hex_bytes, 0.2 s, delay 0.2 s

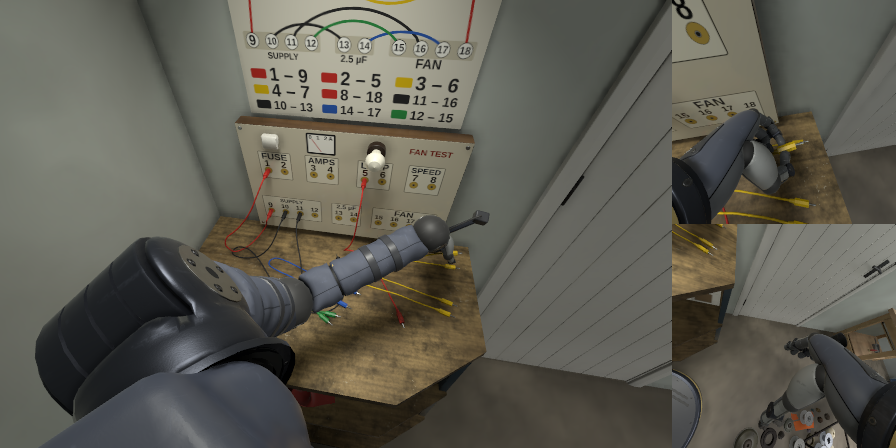R 361 569 -24, -7 99 -13, 68 14 72, 96, tips 15 -12 123, 21 106 124, 4 106 125, -13 107 122, -28 104 102. L 296 620 487, 48 87 -12, 0 -13 -99, 2, tips 18 -35 106, 18 -58 108, 6 -44 65, -10 -41 58, -22 -41 52. Base. Head 49 46. Camera 729, 0 72 70, 100 0 0

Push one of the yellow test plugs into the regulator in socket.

8008008008008008000008008008008008008008008008008008008008008008007997CC71E8278AC547FFF8008008008008008008008008008037EA7F4800800800800800800800800
